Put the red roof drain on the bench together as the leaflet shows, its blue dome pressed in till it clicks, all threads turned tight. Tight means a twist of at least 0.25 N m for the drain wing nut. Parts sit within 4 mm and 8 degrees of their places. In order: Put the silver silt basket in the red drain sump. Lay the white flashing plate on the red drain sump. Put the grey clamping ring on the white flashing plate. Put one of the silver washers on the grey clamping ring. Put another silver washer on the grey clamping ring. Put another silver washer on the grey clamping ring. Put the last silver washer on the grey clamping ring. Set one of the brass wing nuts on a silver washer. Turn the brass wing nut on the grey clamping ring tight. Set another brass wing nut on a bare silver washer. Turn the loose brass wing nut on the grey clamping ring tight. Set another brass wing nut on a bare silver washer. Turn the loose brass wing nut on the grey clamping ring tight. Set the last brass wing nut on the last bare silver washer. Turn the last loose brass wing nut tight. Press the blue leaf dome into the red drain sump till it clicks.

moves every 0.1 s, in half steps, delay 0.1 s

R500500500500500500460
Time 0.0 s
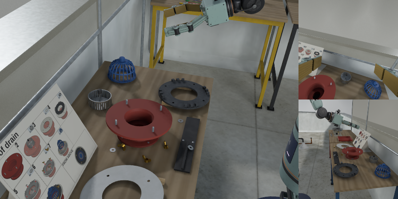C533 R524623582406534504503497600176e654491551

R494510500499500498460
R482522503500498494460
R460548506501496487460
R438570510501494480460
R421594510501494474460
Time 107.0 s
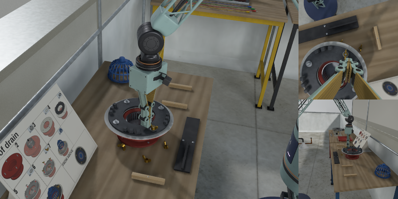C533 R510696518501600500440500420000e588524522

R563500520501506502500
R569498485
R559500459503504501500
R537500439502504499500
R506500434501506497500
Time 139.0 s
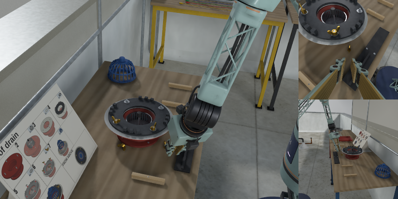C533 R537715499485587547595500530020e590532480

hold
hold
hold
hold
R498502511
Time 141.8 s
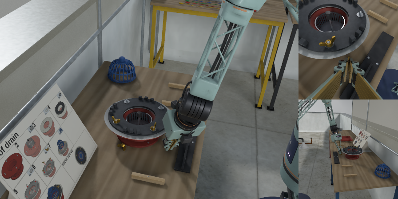C533 R534718510486588546596501529002e585534487

R514436476499482498500
R508416510497470499500
R502406540497462499500
R500412570499458498500
R499428584500458500500
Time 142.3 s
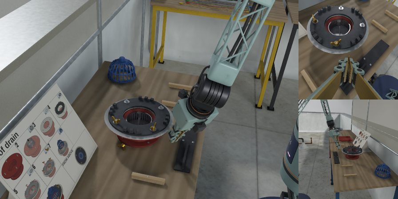C533 R536701507477588542588500548003e601519491

R496452593503460501500
R497472597503464501500
R497488591502468499500
R499498584502470499500
R500502570503474501500
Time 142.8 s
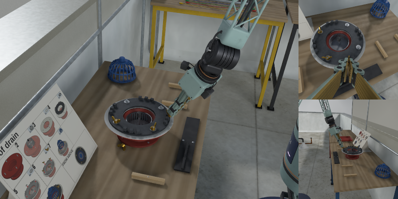C533 R536690530464588530566501575003e613507514

R501506555503480501500
R500504534503488501500
R499504520502492499500
hold
R501502502
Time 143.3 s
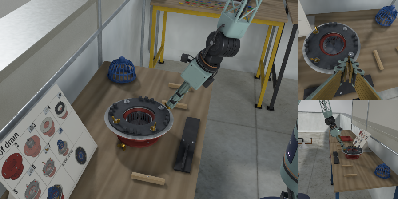C533 R536690543460588524553501585003e613506525

hold
hold
R492502507
R482504515
R471506526
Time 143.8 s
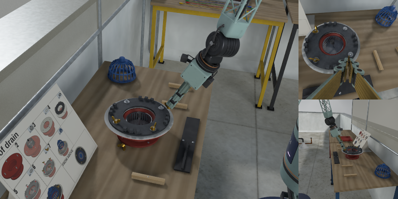C533 R536691543460588525552500585003e613506525

R467504531
R474504527501500502500
R481502518
R492506507
R496512501
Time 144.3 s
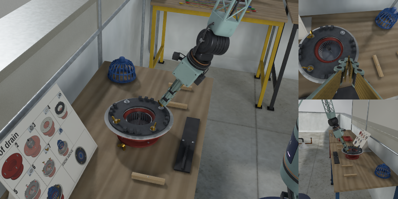C533 R529692549460588524552500585002e609509529

R499514498
R500510500
R500508500
hold
hold
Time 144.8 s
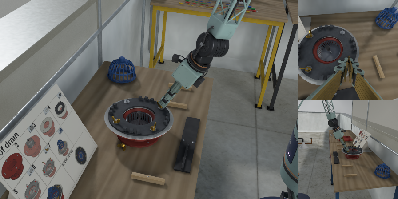C533 R529694550459588525552500585002e606510529

R500500500
hold
hold
hold
R500500500500500500510
hold
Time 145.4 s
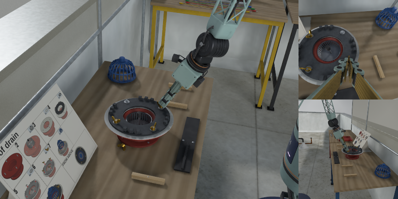C533 R529694550459588525553500585002e606510529

hold
hold
hold
R500488500
R498476501
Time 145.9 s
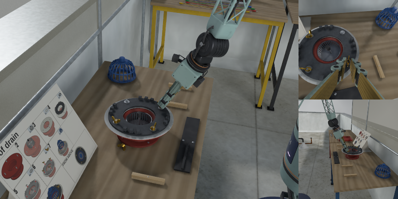C533 R529694550459588525553500585016e606510529

R501472504499502496500
R500482506495502491484
R499492509492504490500
R500496506492504490500
R500500506495504491500
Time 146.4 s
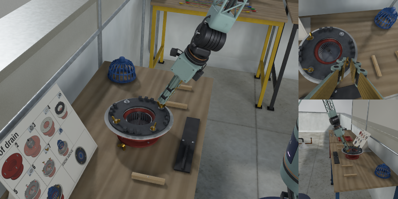C533 R529689551464590523554500584012e611507531

R500500506495504491500
R500502506493504492500
R500500504493502492500
R501500508495502491500
R501500508495504491500
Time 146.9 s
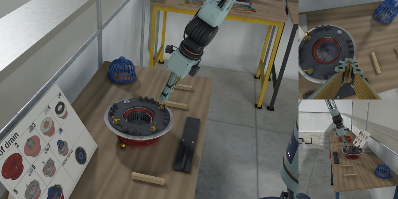C533 R529689552471594519557501582000e611507534

R501502508492506490500
R503500508491506488500
R502500510488506485500
R502500512487508481500
R500502517483510476500
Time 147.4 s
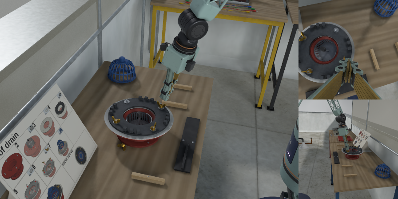C533 R529689554481597514560501580000e609508537

R500504517480510473500
R499508515482508479500
R501514508489506487500
R503522501
R501528502
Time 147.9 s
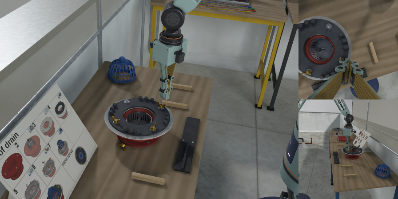C533 R529691558500600500566500575000e602514545

R512524485500504500500
R526512461500512500500
R522500439501518502500
R501498434501520502500
R468502448499520498500
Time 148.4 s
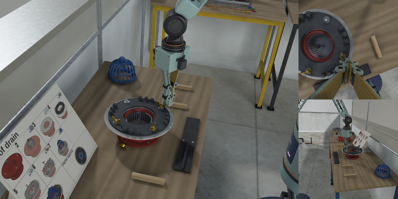C533 R533695551500600500572500570000e601514542

R444502469499520498500
R435502503499520498500
R440502533498518501500
R457502558499518503500
R481502571499520503500
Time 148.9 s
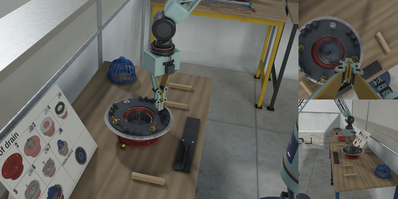C533 R521695546502600501583498556000e594519539

R517500564499520503500
R545500547501520504500
R561498516503518503500
R565498485503518501500
R552500455502520499500
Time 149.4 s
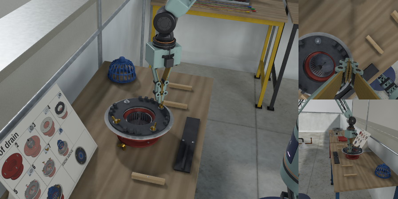C533 R525695559500600499591501540000e597518547

R532500435501520497500
R500500430500518496500
R469502439499518496500
R447502466499520498500
R436502494497520499500
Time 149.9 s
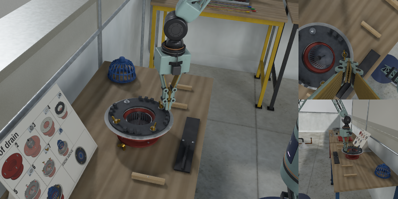C533 R530695546500600501597500524000e599515538

R442500528498518501500
R459502558498518501500
R489500570499518503500
R515500571499520503500
R544500550501520502500
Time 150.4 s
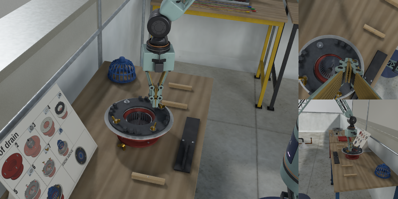C533 R519696553501600500600499507000e593520543

R560500523501520502500
R562500488503520501500
R552500457502518499500
R525500435501518497500
R498500426501518497500
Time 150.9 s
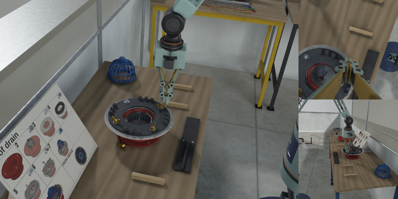C533 R531696556499600500599501489000e600515545

R466500438501520497500
R446502458499520498500
R438502495497518499500
R441502524498518501500
R461500551498520501500
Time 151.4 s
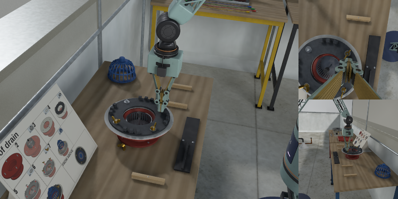C533 R524696544501600501596500472000e595518537

R489500568499520503500
R521500569499518503500
R547500557501518504500
R561500527501520502500
R566498493503520501500
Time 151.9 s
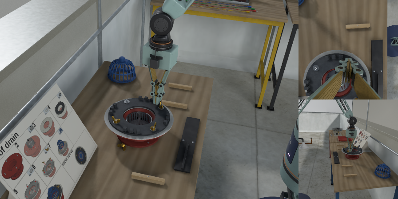C533 R523696558500600500590499456000e595519546

R550500462502520499500
R529500438501518497500
R494500432501518497500
R464502437500518496500
R442502459499520498500
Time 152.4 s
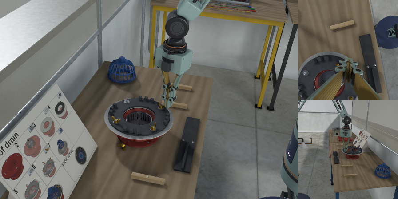C533 R532696550499600501580501440000e600515541

R431502487497520499500
R441500519498520501500
R458502547498518501500
R489500564499518503500
R520500567499518504500
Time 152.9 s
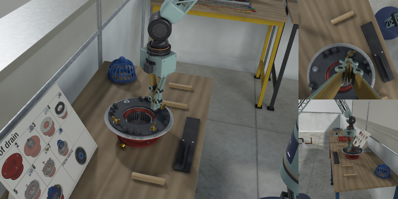C533 R519696548502600501569499427000e592521540

R548500549501520504500
R561500522501520502500
R549498501502514499500
R525496499502506499500
R505486502
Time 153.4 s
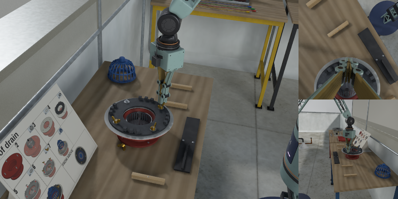C533 R528696558499600500556500417000e598517546

R499470503
R498468501
hold
R500500500
hold
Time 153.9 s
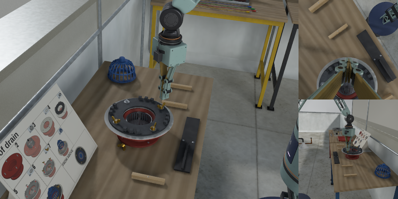C533 R529691558500600500555500417000e601514546

R500500500500500500526
R497502492
R495502481
R490502472
R484502468
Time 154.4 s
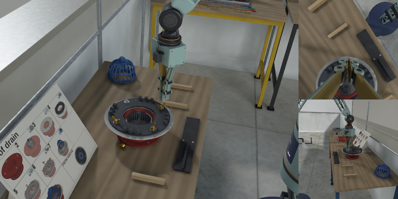C533 R528691556500600500555500417008e601515545

R484502474
R493502486
hold
hold
hold
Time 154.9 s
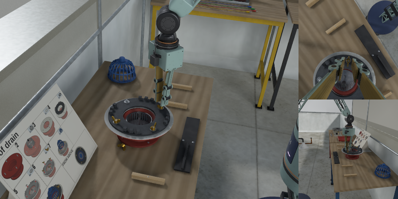C533 R526692551500600501555500417026e599515542

R501506502
R501512502
R501514502
R500512500
R500508500
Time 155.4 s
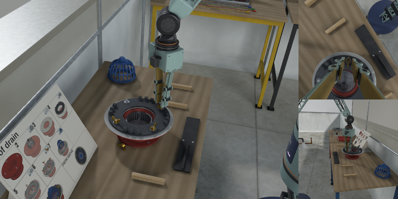C533 R526694552500600500555500417026e598516542

hold
hold
R500500500500500500474
R500500500
hold
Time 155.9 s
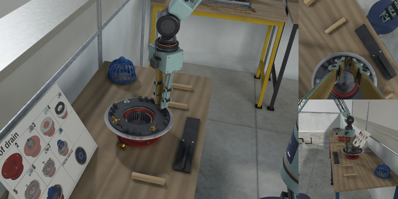C533 R526695552500600500555500417024e597517542

hold
hold
hold
R500500500500506500500
R500500500500534500500
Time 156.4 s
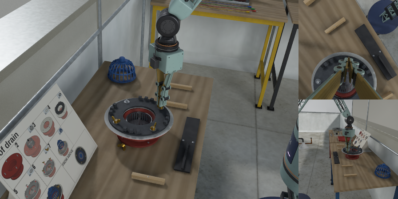C533 R526695552500600500555500417003e597517542

R500500500502566499500
R501500502502582499500
R501500502501584502500
R499500503500584500500
R499500503501586502500
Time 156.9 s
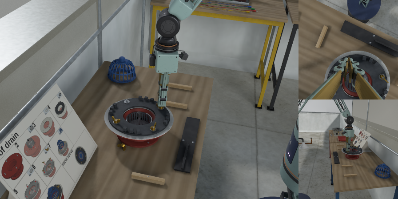C533 R526695551500600501498501400003e597517542

R499500503503586501500
R499500503501582502500
R499500503501572502500
R500500504501558502500
R500500504503534501500
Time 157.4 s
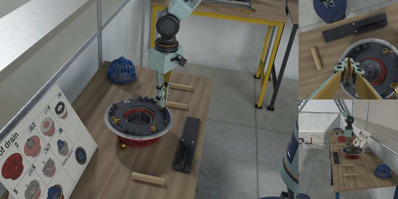C533 R526695551500600500434500424003e597517542

hold
hold
R500500500500500500500
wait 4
R500500500500500500500
hold
hold
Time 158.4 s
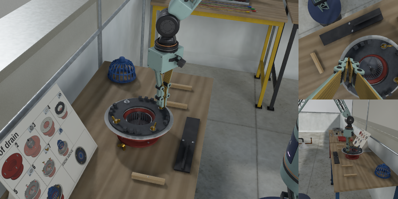C533 R526695551500600500429501430003e597517542

hold
R500500500500500500520
hold
hold
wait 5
R501492502502502499500
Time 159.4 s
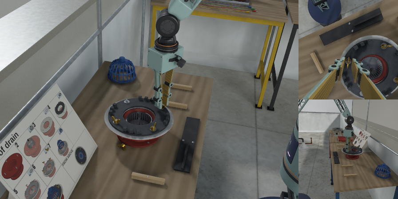C533 R526695551500600500429501430026e597517542

R501482502503504501500
R498466501
R494456496501498497500
R480458482501488491500
R465468464501478485524
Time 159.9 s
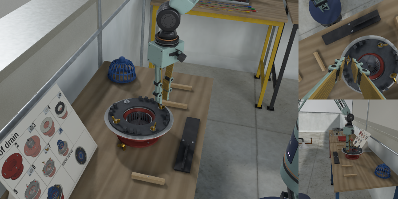C533 R525687551501600502429502430026e601514541

R446484445500466477500
R433496433500458470500
R423506424500452466500
R422508420500448466500
R422508420501448468500
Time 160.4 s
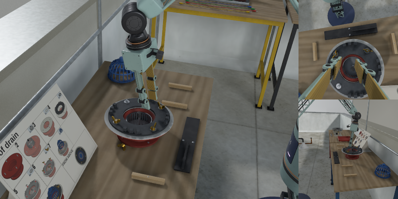C533 R510684536523597506458515411050e586526532

R422510422499450468500
R426510425500452470500
R430510430500454470500
R435510432500456472500
R439514437501458474500
